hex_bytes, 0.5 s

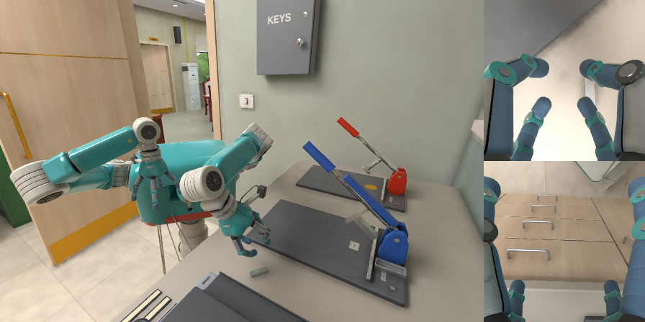R -280 359 642, 0 100 0, 97 0 24, 126, tips 0 -73 123, 72 0 123, 0 72 123, -72 0 123. L 28 386 449, 54 83 16, 76 -39 -51, 41, tips 0 27 123, 27 0 123, 0 -27 123, -27 0 123. Camera 458, -1 36 93, 100 2 0

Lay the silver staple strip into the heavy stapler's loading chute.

8008008008008008000008008008008008008008008008008008008005F38038F97E184A7BBDD38007B47F17948007E380086C7E386C8007E3
